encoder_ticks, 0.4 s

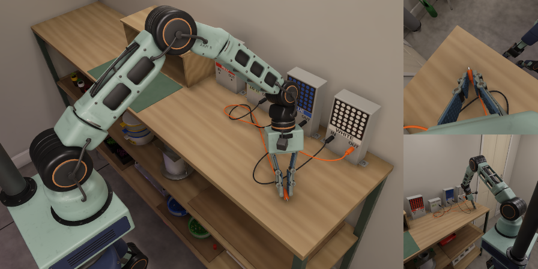R joints 4 53 -17 87 -13 52 120, 502 -246 36, -25 -34 -91, -80 60 0, 12. Torso joints 413. Base. Camera -42 -630 876, 42 59 -69, 76 -64 -8
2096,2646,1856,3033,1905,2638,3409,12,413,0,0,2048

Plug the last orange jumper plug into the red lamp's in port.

2023,2581,1875,3092,1853,2619,3377,0,413,0,0,2048
